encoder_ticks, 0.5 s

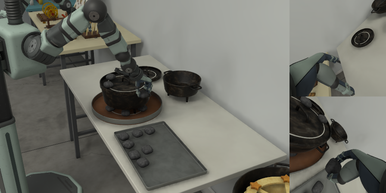R joints 146 36 -21 115 -11 9 -45, 467 -392 931, 0 -1 -100, 100 6 0, 40, tips 13 14 104, 20 66 105, 5 66 105, -8 36 47. L joints 145 5 -22 101 -20 -7 -9, 570 322 1051, 1 0 -100, -100 0 -1, 81, tips 12 10 103, 20 -88 105, 5 -90 106, -9 -34 55. Torso joints 757. Base. Camera -461 -1524 1675, 57 68 -46, 77 -64 0
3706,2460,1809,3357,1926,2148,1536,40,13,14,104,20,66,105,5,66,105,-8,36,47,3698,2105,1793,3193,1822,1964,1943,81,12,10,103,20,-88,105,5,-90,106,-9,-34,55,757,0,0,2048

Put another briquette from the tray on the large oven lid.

3615,2339,1979,3258,1944,2070,1593,25,14,34,100,19,56,104,5,56,103,-8,36,47,3698,2105,1793,3193,1822,1964,1943,81,12,10,103,21,-89,105,5,-89,105,-9,-34,55,757,0,0,2048
